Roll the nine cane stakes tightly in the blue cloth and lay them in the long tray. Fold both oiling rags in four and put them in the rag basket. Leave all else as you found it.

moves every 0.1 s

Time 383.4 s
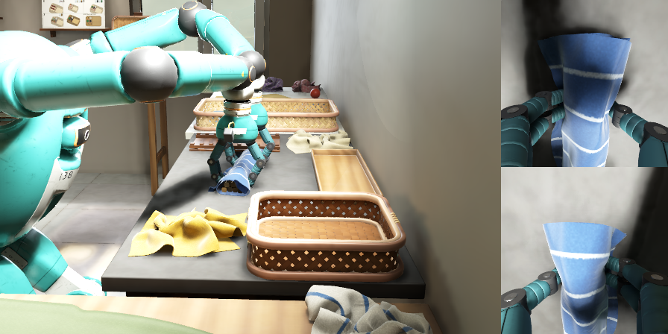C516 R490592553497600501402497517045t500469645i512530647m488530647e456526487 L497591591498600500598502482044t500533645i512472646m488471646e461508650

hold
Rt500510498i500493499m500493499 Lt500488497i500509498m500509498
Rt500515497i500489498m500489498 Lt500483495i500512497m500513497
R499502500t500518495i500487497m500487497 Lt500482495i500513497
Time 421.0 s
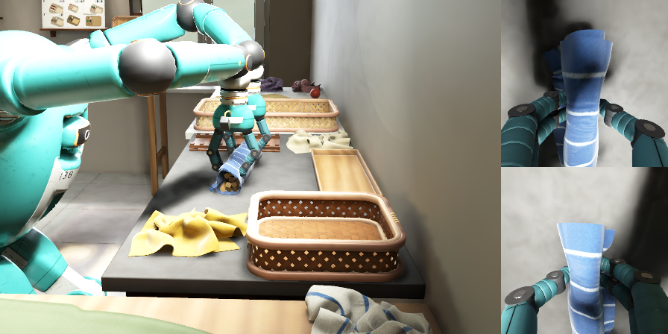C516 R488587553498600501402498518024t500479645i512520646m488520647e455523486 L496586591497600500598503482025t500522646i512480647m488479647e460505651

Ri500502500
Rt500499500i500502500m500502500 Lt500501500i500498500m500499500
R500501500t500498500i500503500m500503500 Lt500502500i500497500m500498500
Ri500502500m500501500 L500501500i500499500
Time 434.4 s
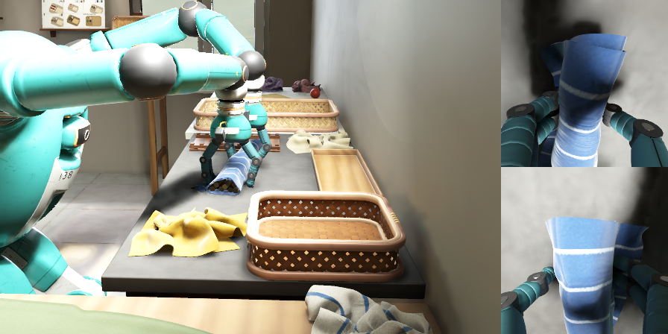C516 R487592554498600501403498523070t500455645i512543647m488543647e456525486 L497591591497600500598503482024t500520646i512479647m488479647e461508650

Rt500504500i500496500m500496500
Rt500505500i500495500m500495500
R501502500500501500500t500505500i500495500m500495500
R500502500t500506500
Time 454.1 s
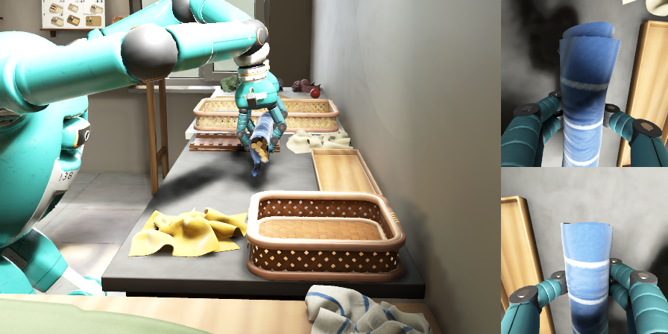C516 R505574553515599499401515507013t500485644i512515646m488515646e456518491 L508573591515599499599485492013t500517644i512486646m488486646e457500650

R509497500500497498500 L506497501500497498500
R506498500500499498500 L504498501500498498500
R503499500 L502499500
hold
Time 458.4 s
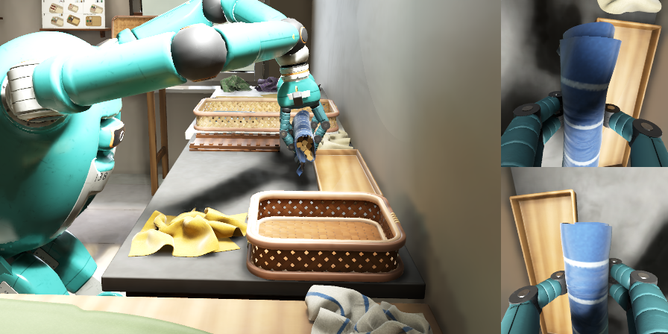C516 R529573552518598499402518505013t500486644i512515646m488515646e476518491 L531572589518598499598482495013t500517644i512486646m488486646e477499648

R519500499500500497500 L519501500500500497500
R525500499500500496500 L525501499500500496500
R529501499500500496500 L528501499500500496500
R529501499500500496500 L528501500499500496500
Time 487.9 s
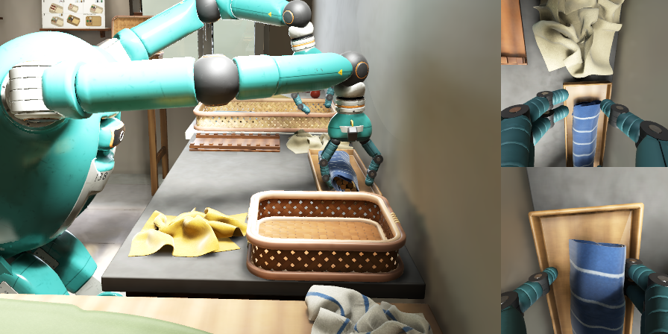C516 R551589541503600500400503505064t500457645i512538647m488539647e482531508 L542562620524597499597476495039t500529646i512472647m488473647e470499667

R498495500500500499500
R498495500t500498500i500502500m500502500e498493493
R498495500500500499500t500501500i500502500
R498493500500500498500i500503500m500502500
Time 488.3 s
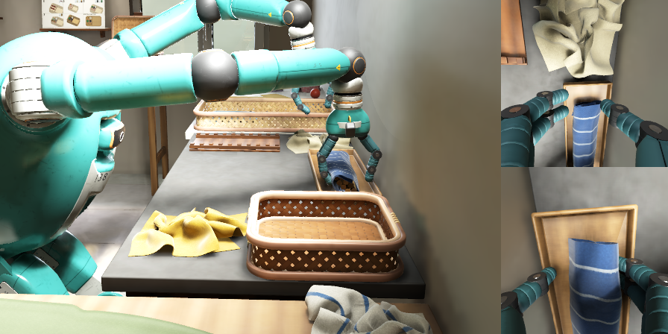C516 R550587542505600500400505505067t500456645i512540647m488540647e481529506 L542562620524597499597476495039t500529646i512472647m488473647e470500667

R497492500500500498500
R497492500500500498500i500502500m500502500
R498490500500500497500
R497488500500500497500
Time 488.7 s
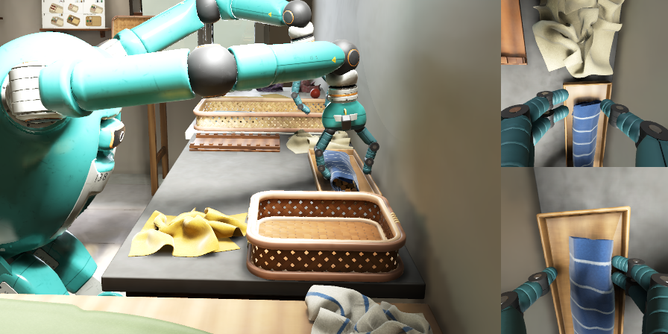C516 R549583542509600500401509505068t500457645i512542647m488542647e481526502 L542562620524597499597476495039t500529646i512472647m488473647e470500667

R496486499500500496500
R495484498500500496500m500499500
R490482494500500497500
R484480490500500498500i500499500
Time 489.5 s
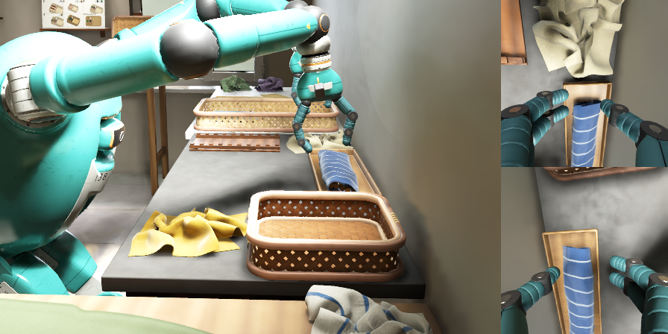C516 R536565533517599499402517506061t500461645i512539647m488539647e473516484 L542562620524597499597476495039t500529646i512472647m488473647e470500667

R484484489t500504500i500497500m500497500
R490489492t500499500i500499500m500499500
R495495496t500499500
hold
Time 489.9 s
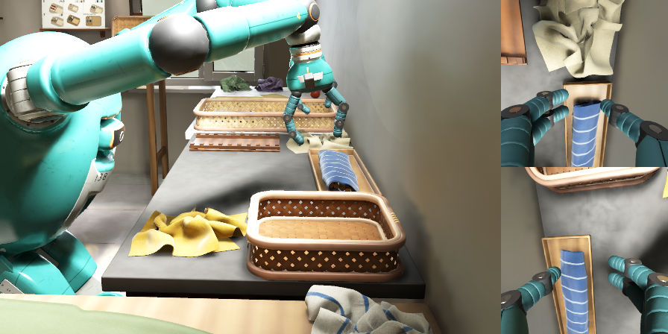C516 R532561531517598499402517506060t500461645i512538647m488538647e470513478 L542562620524597499597476495039t500529646i512472647m488473647e470500667

hold
hold
B500502500
B500506500
B500512500
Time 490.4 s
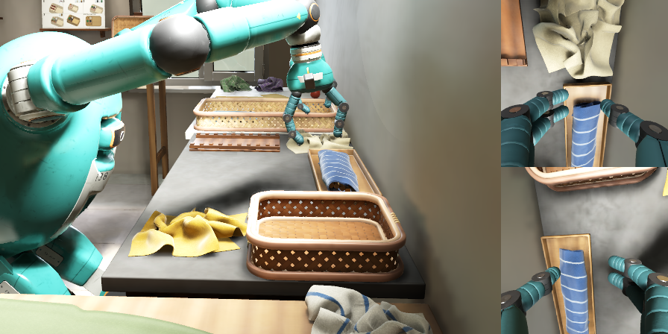C516 R532562531517599499402517506060t500461645i512538647m488538647e470513479 L542561621524597499597476494039t500529646i512472647m488473647e470500668

B500518500
B500523500
B500527500
B500530500
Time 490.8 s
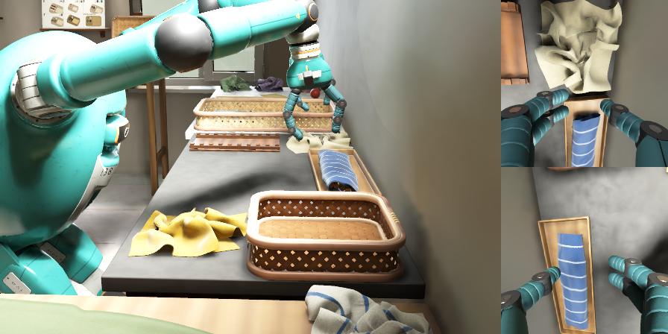C516 R532562541517599499402517506060t500461645i512538647m488538647e470514489 L542562631524597499597476495039t500529646i512472647m488473647e470500678

B500533500
B500535500
B500535500
B500534500
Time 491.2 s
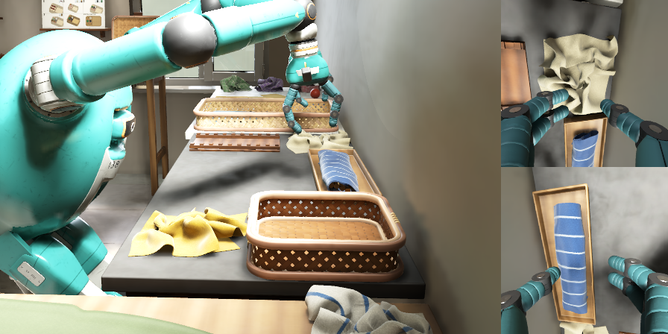C516 R533562558517599499402517506060t500461645i512538647m488538647e471514504 L543562648524597499597476495039t500529646i512472647m488473647e471500693

B500532500
B500530499
B500526499
B500522500
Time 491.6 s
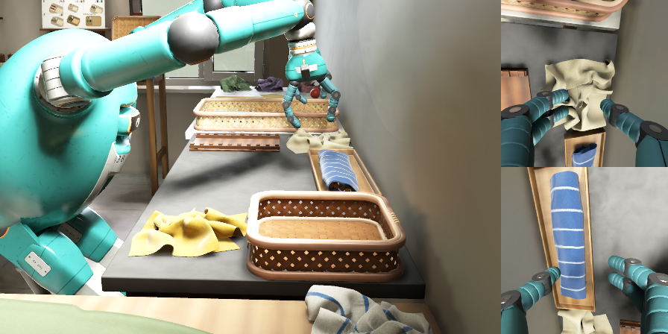C516 R534562571517599499402517506060t500461645i512538647m488538647e472513517 L544562661524597499597476494039t500529646i512472647m488473647e472500706

B500516501
R500500499 B500511500
B500505500
hold
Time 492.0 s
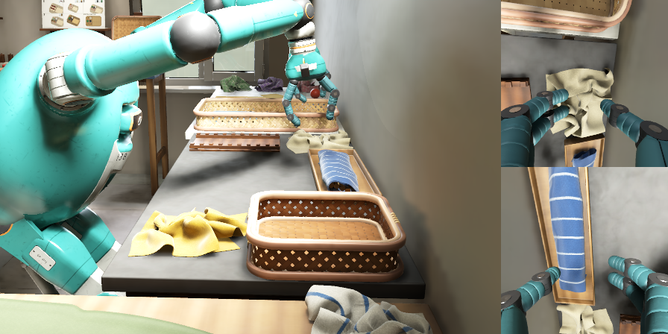C516 R534562575517599499402517506060t500461645i512538647m488538647e472513523 L544562665524597499597476495039t500529646i512472647m488473647e472500711

hold
hold
hold
R500500503500502500500t500501500 L500501500500502500500
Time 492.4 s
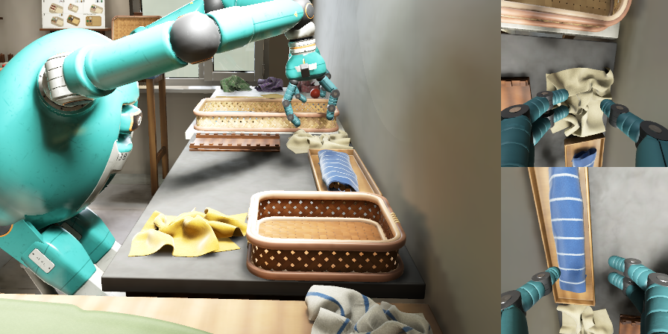C516 R534562575517599499402517506060t500461645i512538647m488538647e472513522 L544562664524597499597476494039t500529646i512472647m488473647e472500711

R500501505500505500500i500499500m500499500 L499501500501505501500i500501500
R500502510501508501500t500504500i500497500m500497500 L498502500501508501500
R500503514501511501500t500503500 L498503500501511501500t500499500m500501500
R500504517501514501500t500504500i500497500m500497500 L498504500502514502500
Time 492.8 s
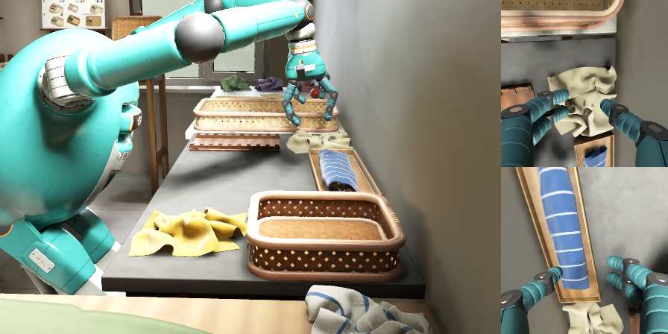C516 R534563580516599498403516520055t500464645i512536647m488536647e474514526 L543563664522597497595478480038t500528646i512473647m488473647e472501712

R500505520501516501500t500502500i500498500 L498505500502516502500t500498499i500502499
R500505521502517501500t500504499i500497499m500497499 L497505500502517502500t500499500m500501500
R500505521502517501500t500502500i500497500m500497500 L497505500502517502500t500499500m500501500
R501504520502517501500t500504500i500497500m500497500 L497505499502517502500m500501500
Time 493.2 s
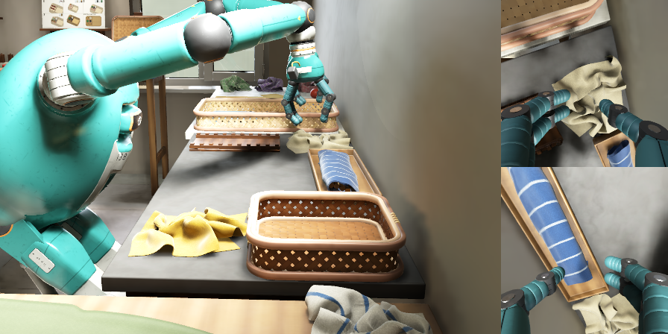C516 R534565589513599497412513545048t500467645i512533646m488533646e477514534 L542565664518598495588482456036t500527646i512474646m488474647e473503713

R500505521502517502500t500502500e506499521 L497505499502517502500
R500505520501516502500t500504500i500497500m500497500e505499521 L498505500502516502500t500496499i500503500m500504499
R500504520501516501500t500501500e504499520 L498505500502516502500t500498500i500502500m500502500
R500504521502517501500t500503500i500497500m500497500 L497504500502517502500t500496499i500502500m500503499
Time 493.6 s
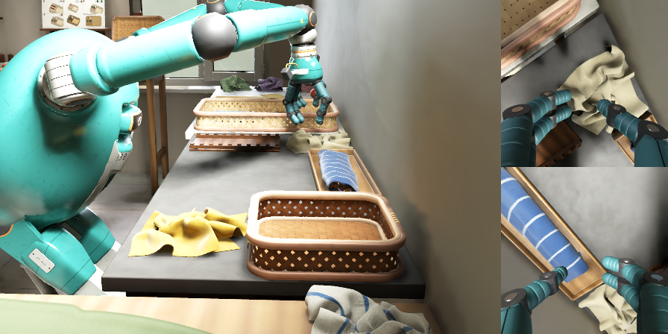C516 R534567598510599496425510566043t500470645i512530646m488530647e480514543 L541567664514599494574486434031t500525645i512476646m488476646e474505713

R501504521502517501500t500501500i500497500m500497500 L497504499502517502500t500501500i500499500m500500501
R501505520501517501500t500503500 L497505499502517502500t500500501i500501500m500501500
R500505520501517501500i500497500m500497500 L497505500503517502500t500501500i500499500m500500501e502500497
R500505520502517501500t500503500 L497505500503517502500t500496499i500503500m500503499
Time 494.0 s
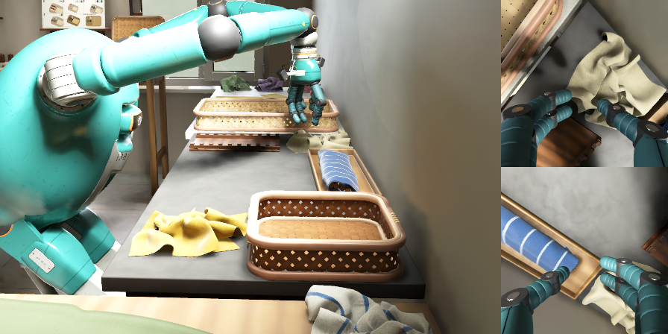C516 R535569607507600496445507583037t500473645i512527646m488527647e481515552 L540569664509599495555491417031t500525645i512476646m488477647e475506712

R500504520502517501500i500497500m500497500 L498504499502517502500t500498500i500502500m500501500
R500505520502517501500t500503500 L498505500502517502500t500497500m500503499
R500505521502516501500i500497500m500497500 L497505500502516502500t500500501m500501500
R500505520502516501500t500503500 L497505499502516502500t500498500i500502500m500503500
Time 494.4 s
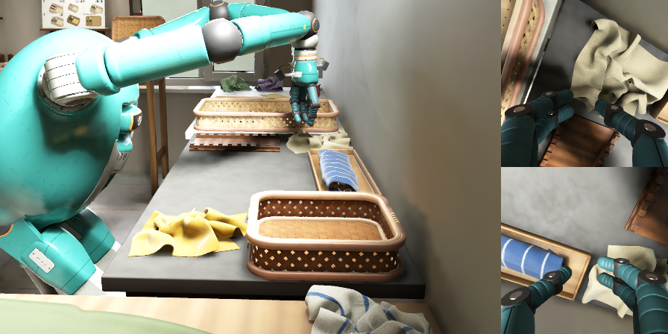C516 R535571615504600497465504594032t500475645i512524646m488524646e482517561 L538571664505600496535495406026t500522645i512478646m488479646e476508711

R500504520501517501500i500497500m500497500 L497504499502517502500t500501500i500499500m500499500
R500504520501517501500t500502500i500498500 L497505499502517502500t500500501i500501500m500500501
R500505520502516501500t500506499i500495499m500495499 L497505500502517502500t500500501i500499500m500499500
R500504518502515501500t500501500i500499500m500499500 L498504500502515501500t500499500i500501500m500501500
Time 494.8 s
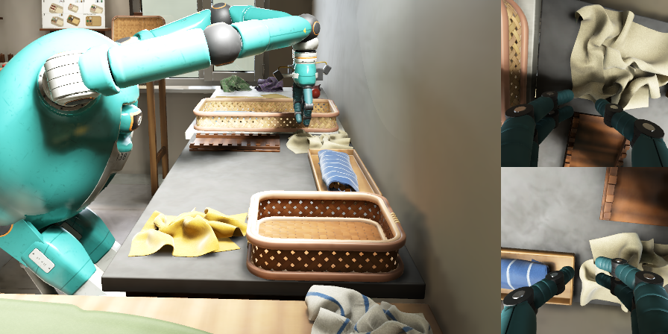C516 R535573625501600499493501600023t500480645i512521646m488520646e482520571 L537573664501600499507498400026t500522646i512478646m488479647e478509710

R500503515501513501500t500504499i500496499m500496499 L498503499502512501500
R500502511501509501500t500500501i500500501m500500501 L498503499501509501500
R500502507501505500500t500504499i500497499m500497499 L499502500500506501500
R500501503t500498501i500501501m500501501
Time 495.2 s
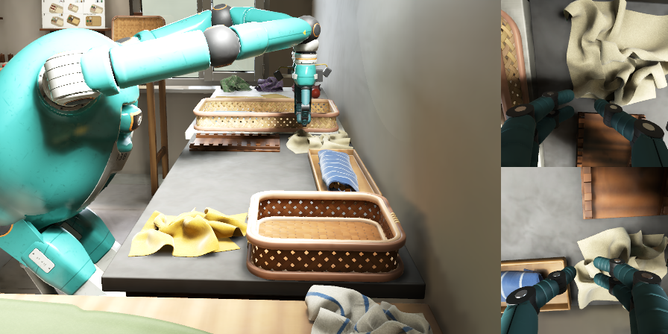C516 R535574629500600500505500600020t500482645i512519646m488519646e481521577 L536574664500600500494500400024t500521646i512479646m488480647e478510710

R500500501500501500500
hold
hold
R499503501501497500500 L498503500499500500500i500499500
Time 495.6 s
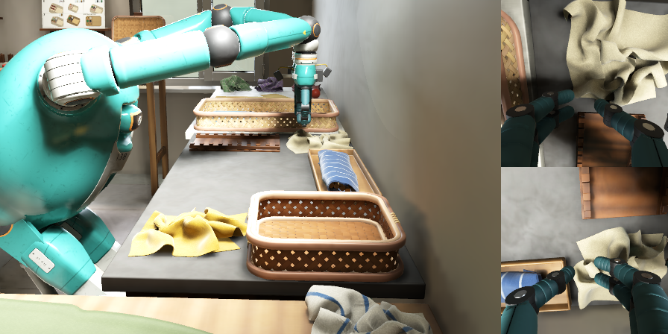C516 R535574629500600500506500600024t500479645i512520647m488520647e481521578 L536574663500600500494500400024t500521646i512479646m488480647e478510710

R499507502501494500500t500501500i500499500m500499500 L495506500497500500500
R498512503502491500500e502503494 L491510500494500500500t500496499i500502500m500503499
R496515504503489500500t500501500e504504491 L488514500492500500500t500499500m500502500
R496517504503488501500t500503499i500497499m500496499 L487516500492500500500t500496499m500503500e490505518
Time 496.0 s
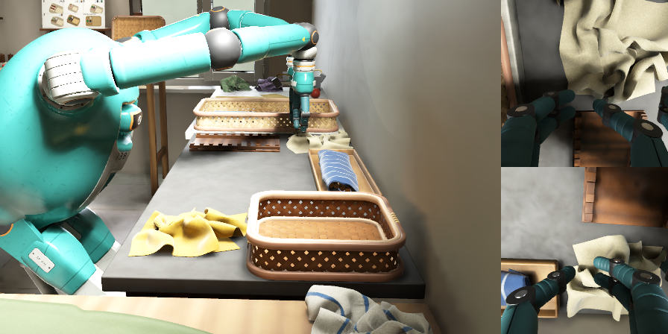C516 R534578630500600503493497600022t500480645i512519647m488519647e482523575 L533578663500600492494492401021t500519645i512480646m488481646e476512715

R497518504503487501500t500502500i500498500m500498500 L487517501492500501500t500500501i500502500m500501500
R497515504503488500500t500504499i500497499m500497499 L489513500492500501500t500498500m500501500
R497515502502491500500t500499500i500501500m500500501 L491514500493500501500t500501500
R498512502501495500500t500499500i500499500m500500501 L495511500496500500500t500501500
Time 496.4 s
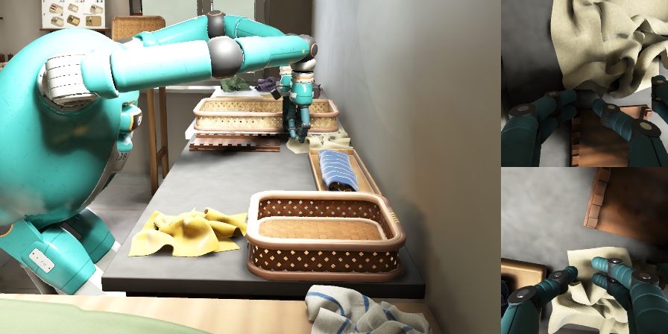C516 R532586632498600507476493597018t500482645i512517646m488517647e483527573 L527586663499598480495480402019t500518645i512482646m488482646e473515721

R500510501501498500500m500501500 L498508500
R500509501t500500501 L500507500m500499500
R500509500m500500499 L501507500
R500509500 L502507500
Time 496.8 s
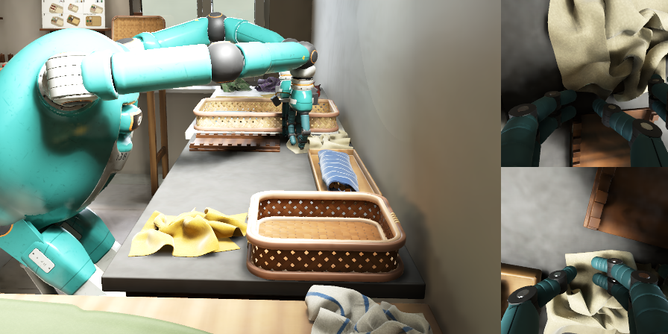C516 R532590632498600508475492596018t500482646i512517646m488517646e483530572 L527589663499598480494480402020t500519645i512482646m488482646e473517722

R500508500 L501507500
R500506500 L501506500
R500504500 L500504500
hold
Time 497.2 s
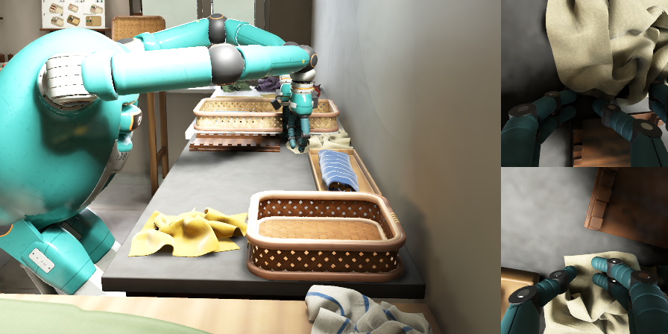C516 R532592632498600508475492596018t500482646i512517646m488517646e483531572 L528591663499598480494480402020t500519645i512482646m488482646e473518722

hold
Li500500501
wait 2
R500502501t500504499i500498500m500498500 L500501501i500499501
Rt500508497i500495498m500495498 L500501503
R499502502499500500500t500513495i500491497m500491497 L500501504
R499501503t500515494i500488496m500488496 L500500505i500497501
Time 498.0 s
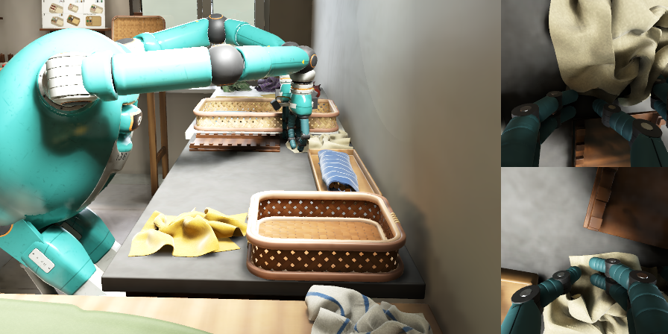C516 R532593633498600507475493597006t500489643i512512645m488513645e483531573 L528591664499598480494480402019t500519645i512484646m488482646e473518722

R500500503 L500500505
R500500502t500507497i500493498m500493498 L500501505
R499500502499500500500t500506498i500494498m500494498 L500501505
R499500502t500494506i500502504m500503504 L500501506i500496500
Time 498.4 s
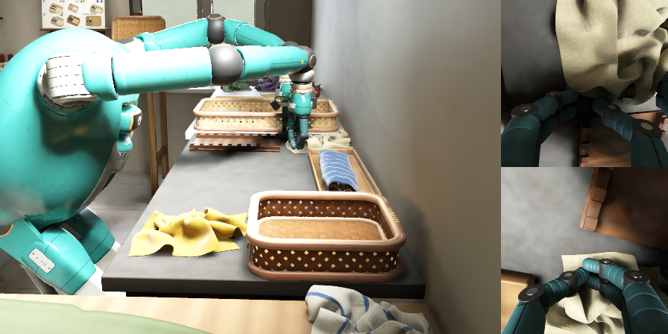C516 R532593634498600506475494597000t500498640i512505643m488506643e483531575 L528591666499598480494480402019t500519645i512483647m488482646e472518724

R500500502t500495505m500503503 L500501506
R500500502t500497504i500500503m500501503 L500501505i500496501
R499501502499500500500t500502502i500497501m500497501 L498500505
Rt500503501i500496501 L497500507
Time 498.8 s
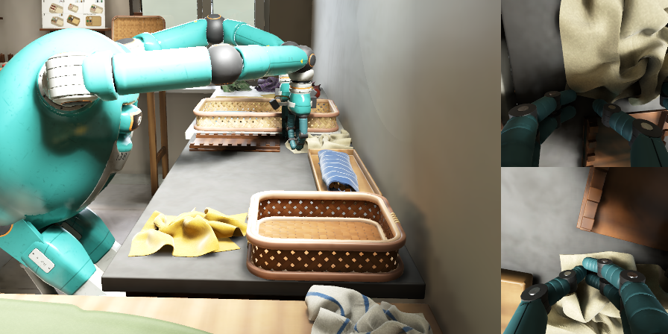C516 R531593635498600505475495597000t500494645i512505647m488508647e482531576 L527591668499598480494480402020t500519645i512482646m488482646e471518725

Rt500504500i500495500m500495500 L496501508
R500502500t500504500m500495500 L496501507
Rm500494499 L496501507
Rt500509496i500493497m500494497 L496500507
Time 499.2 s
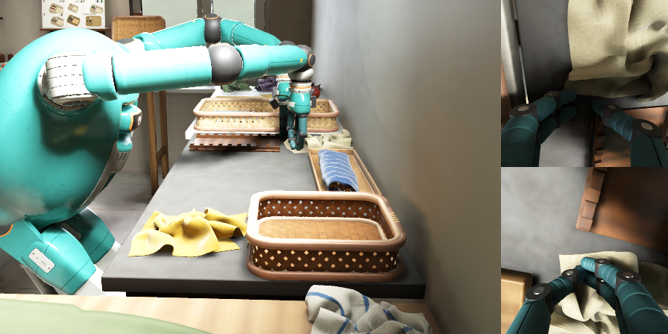C516 R531592635498600505475495597000t500495647i512504648m488504648e482531576 L525591672499598480494480402020t500519645i512482647m488482646e469518728

Rt500516492i500487494m500489494 L497498505501500500500
Rt500520489i500484492m500486493 L499495503503500500500
L501490501505500500500i500500501
L502488500506500500500i500502499
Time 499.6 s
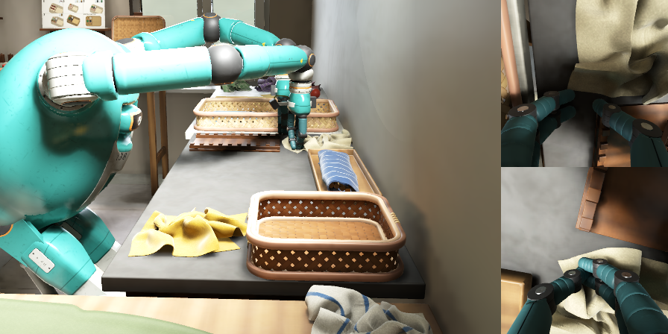C516 R531593635498600505475495597000t500498646i512501646m488503646e482531576 L525589673499598483494483402021t500519645i512480647m488482646e468517728

L502489499505500499500i500502499
L501492498504500500500
L501495499
hold
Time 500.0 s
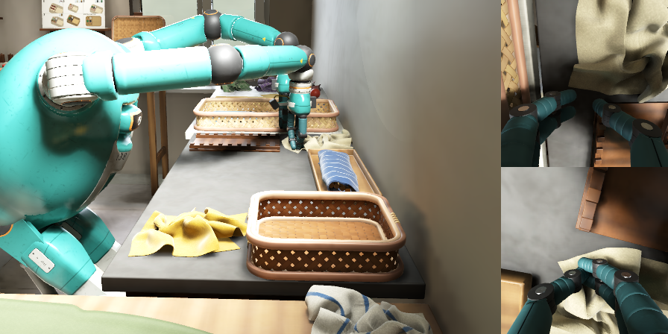C516 R531593635498600505475495597000t500499646i512500646m488503647e482531576 L525585673499599490494490401020t500519645i512482647m488482646e469515726

hold
hold
R500500500 L503501499502503500500t500501500i500499500m500499500
R500498500t500516490 L507502498505507499500t500503500i500497500m500498500e508497489
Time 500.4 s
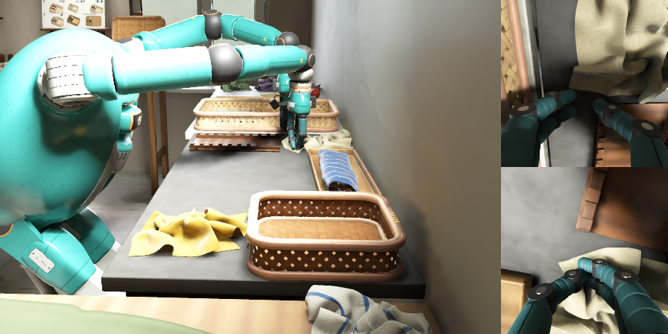C516 R531593635498600505475495597000t500499645i512500646m488503647e482531576 L526585673499600492491492401021t500519645i512481647m488481646e470515725

R501497500t500510494i500493496m500492496 L510503496506509499500e511495484
R501495500t500502498i500499499m500497498 L511502496507510499500t500503500m500498500e511497484
R500495500500499500500t500487500i500513500m500510500 L508502497505507499500e509502489
R500497500500498500500t500495500i500505500m500502500 L504502498503503499500i500499500m500498500e504502495
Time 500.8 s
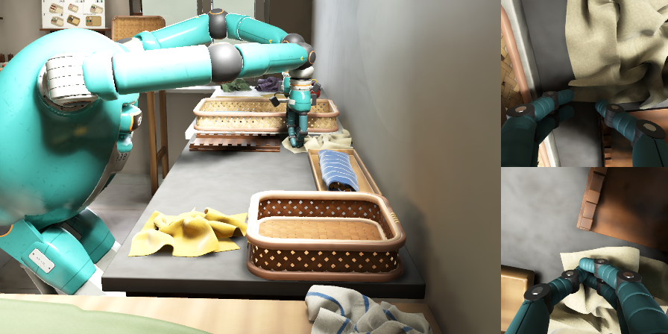C516 R531591635498600505474495596000t500494645i512504645m488506646e482530577 L530586672500600500479500402026t500523645i512479647m488479646e474514719

R500497500500498499500t500488501i500513501m500510501 L502502499e502500497
R500496500499498499500t500496501i500505501m500504501 L501502499t500501500i500499500
R500497499499498500500t500489500i500511500m500511500 L501502499
R500498500500498500500t500497500i500503500m500503500 L500503499501500500500i500499500m500499500
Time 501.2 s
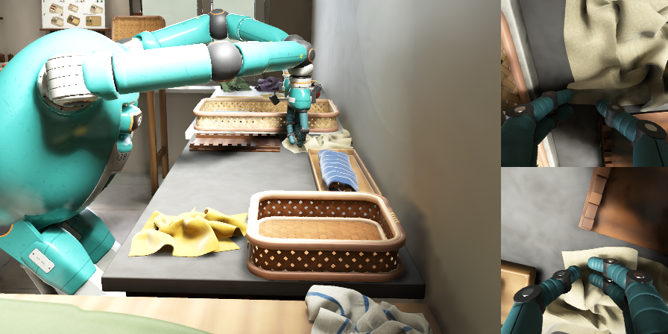C516 R531590635499600504471496596009t500486646i512512647m488512647e482530577 L531587671501600501479501402028t500523645i512478647m488478646e475514718

R500497500500498500500t500491500i500509500m500509500 L500502499
R500496500499498500500t500497500i500504500m500503500 L501502499
R500497500t500493500i500507500m500507500 L501502500501500500500
R500498500500499500500i500505500
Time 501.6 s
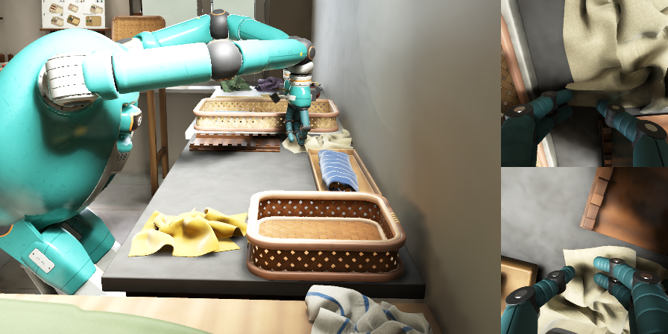C516 R531588635499600503469497595022t500479646i512519646m488519647e482529577 L531588671501600502479503402029t500524646i512478647m488477647e475514717

L500500499
L500500499
hold
hold
R498502501 L500502499500501500500
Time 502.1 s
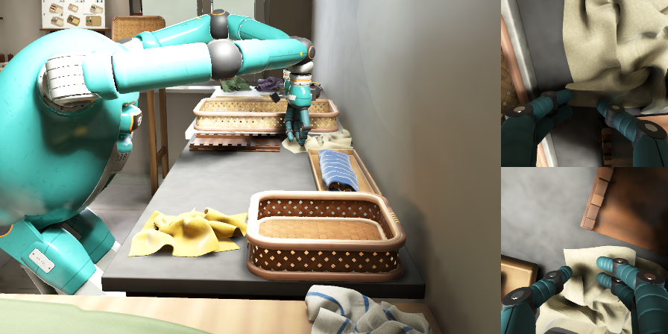C516 R531588635499600503468496595030t500476646i512523647m488523647e482529577 L531588671501600503479503402029t500524646i512477647m488477647e476514717

R496504501 L499503498500502500500
R496506501 L499504497500502500500
R496507501499500500500 L499505497500502500500
R497506500e500499500 L499505498
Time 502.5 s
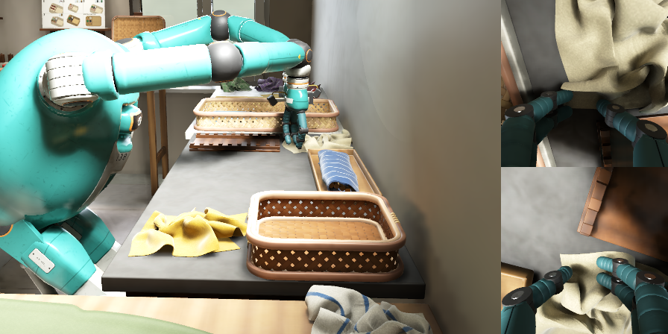C516 R529591635499600503468497595030t500476646i512523647m488523647e482530576 L531590670501600503476503403029t500524646i512477647m488477647e476515716

R498505500 L500504499
R499504500 L500504500
R500505500 L500504500
R501504500 L500504501
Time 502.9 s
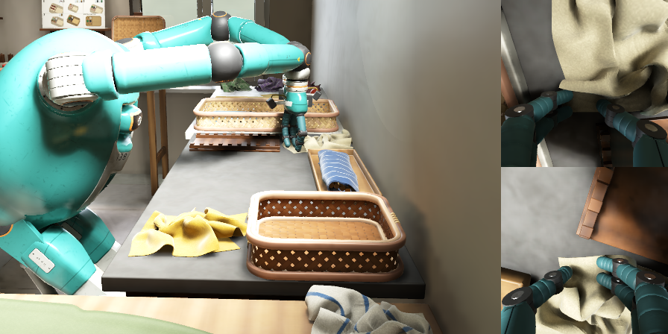C516 R529592635499600503468497595030t500476646i512523647m488523647e482530576 L531591669501600503476503403029t500523645i512477647m488477647e476516716

R500503500 L500503501
L500503501
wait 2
Rt500501500i500498500m500499500 Lt500500501i500501500m500501500
Rt500504499i500497499m500496499 L500503501501500500500t500497499i500503499m500503499
R500502500501500500500t500509497i500493498m500492497 Lt500491497i500508498m500507498
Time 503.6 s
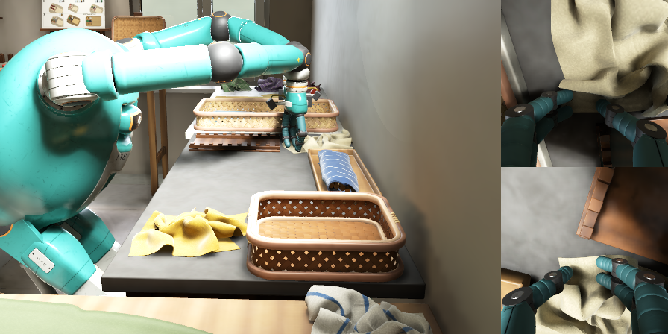C516 R529593635499600502468497595028t500477645i512522646m488522647e482530576 L530591669501600502476503403027t500523645i512478647m488478646e476516716

Rt500515495i500489497m500487496 Lt500485495i500512497m500512497
Rt500515494i500488496m500488496 L500502501501500500500t500485495i500512497m500512497
R500501501t500512496i500490497m500490497 Lt500489496i500510497m500510497
R500500501501500501500t500508498i500493498m500493498 L500500500501500500500t500492498i500508498m500508498
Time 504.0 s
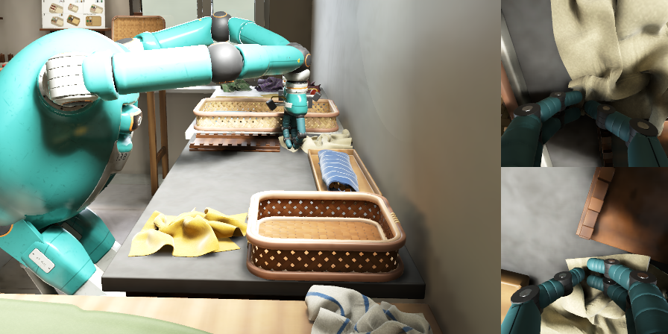C516 R529593635499600503468497595000t500493640i512510643m488509643e483530575 L530592670501600503476504403000t500507640i512490643m488490643e477516716

Rt500502501i500497500m500497500 Lt500494499i500506499m500506499
Rt500490506i500506504m500507504 L500500500501500500500m500505499
Rt500492505i500505504m500505504 L500500500t500494498i500506498m500506498
R500500500501500500500t500493504m500505503 Lt500493498i500507498m500507498
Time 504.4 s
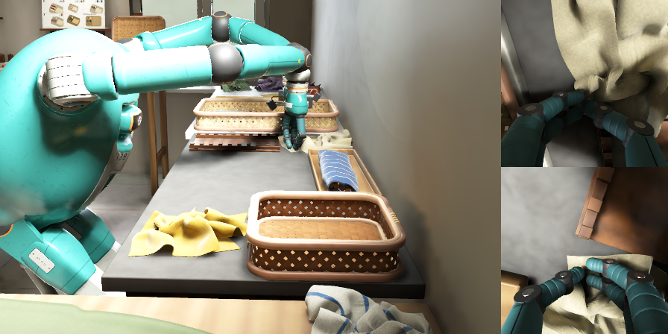C516 R529593635498600504468496595004t500490643i512511645m488511645e483531575 L530592670501600505476505403000t500506641i512492644m488491644e477516716

Rt500501500i500500501m500499500 L500500500501500499500
R500501500501500500500t500508497i500494498m500493498 Lt500492497i500508497m500508497
R500501500501500501500t500514493i500489495m500488495 L500500500501500500500i500509497m500509497
R500500500502500501500t500513494i500490496 L500500500502500500500t500491496
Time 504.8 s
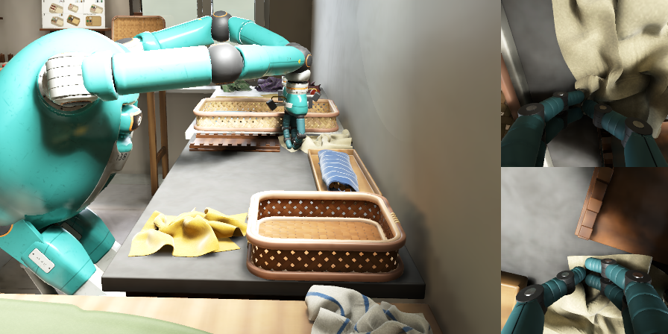C516 R529593635498600506468494595000t500495641i512507644m488506644e483531575 L530592670502600506476506403000t500506642i512492645m488491645e477515715

Ri500493497m500493497
R500500500501500500500t500506498 L500500499501500500500i500509496m500509496
R500500501501500500500t500506498m500494498 L500501499501500500500i500510496
Ri500494498
